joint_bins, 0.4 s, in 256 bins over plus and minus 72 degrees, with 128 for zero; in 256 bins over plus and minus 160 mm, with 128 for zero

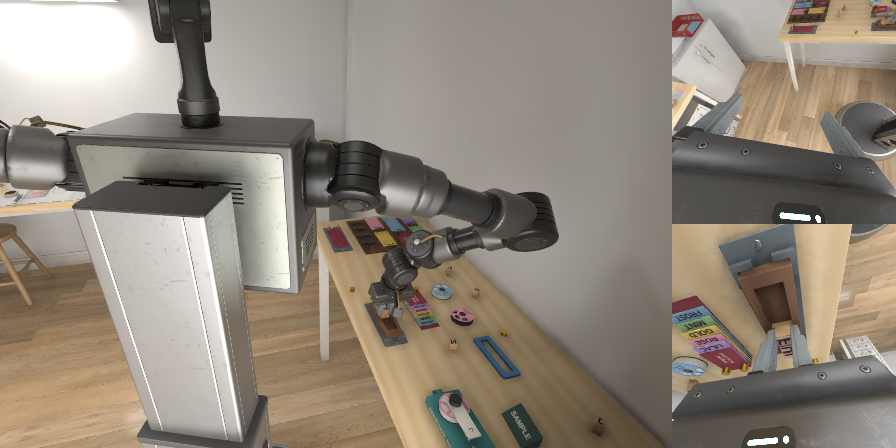R joints 44 70 -100 129 -24 -48 93, 309 -337 843, 31 12 -94, -37 93 0, 19. L joints 66 126 -71 128 -29 35 -134, 308 497 1218, 60 -52 -61, -80 -47 -39, 110. Torso joints 848. Base. Camera -548 -307 1561, 88 12 -46, 13 -99 1

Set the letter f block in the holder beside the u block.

128 128 128 128 128 128 128 83 128 128 128 128 128 128 128 255 128 128 128 128
